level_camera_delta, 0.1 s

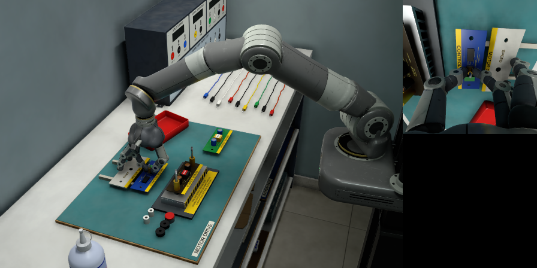R -179 934 1215, 0 100 0, -93 0 36, 7, tips 0 -16 176, 30 96 176, 0 14 179, -30 94 176. Base. Camera 992, -1 55 83, 100 1 0

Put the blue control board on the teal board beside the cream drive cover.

R500495500500500500501t500500500i500500500m500500500r500500500 B500500500
